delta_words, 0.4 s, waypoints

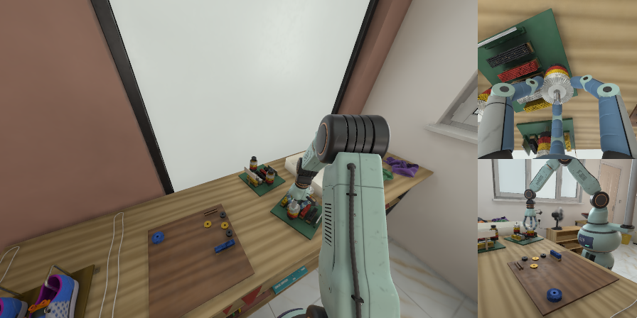R 281 661 514, 0 100 -1, -100 0 6, 47, tips 0 -32 146, 27 15 146, -27 15 146. Base. Camera 780, 0 58 81, 100 0 0

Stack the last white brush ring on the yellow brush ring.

R right 0 open 16t500482505i512508505m488508505 B500500500
